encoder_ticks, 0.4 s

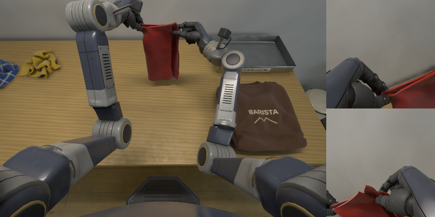R joints -19 30 29 84 59 -55 10, 633 -45 1108, 25 95 -18, 96 -21 20, 0, tips 14 52 123, 16 66 125, 6 46 64, -10 43 56, -22 42 51. L joints -17 45 14 96 5 -79 8, 632 82 1142, 36 -36 -86, -93 -3 -37, 0, tips 15 -36 125, 22 -51 126, 7 -49 126, -12 -47 122, -28 -49 109. Torso joints 639. Base. Head 0 60. Camera 101 0 1483, 49 0 -87, 0 -100 0
1835,2388,2379,3000,2717,1425,2159,0,14,52,123,16,66,125,6,46,64,-10,43,56,-22,42,51,1857,2565,2204,3135,2103,1147,2141,0,15,-36,125,22,-51,126,7,-49,126,-12,-47,122,-28,-49,109,639,0,0,2048,2048,2733

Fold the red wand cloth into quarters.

1836,2388,2379,3001,2716,1425,2160,0,21,84,103,22,31,108,6,45,63,-10,43,56,-21,42,51,1858,2565,2205,3136,2104,1146,2140,0,21,-77,103,18,-27,114,5,-36,119,-12,-47,122,-28,-49,109,639,0,0,2048,2047,2733
